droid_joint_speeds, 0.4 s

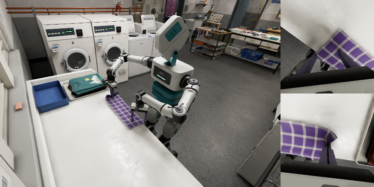R joints 83 67 -91 105 -94 82 38, 434 -341 864, 0 2 -100, 1 -100 -2, 3. L joints 80 28 -88 107 -100 90 126, 406 78 864, 0 0 -100, 73 -68 0, 92. Torso joints 355. Base. Camera 934 754 1731, -50 -65 -57, -81 58 6

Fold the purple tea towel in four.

[0.10, -0.07, 0.06, 0.10, 0.04, 0.17, 0.15, 0.97, 0.08, 0.03, 0.08, 0.04, 0.11, 0.08, -0.01, 0.32, 0.001, 0.000, 0.000, 0.000]
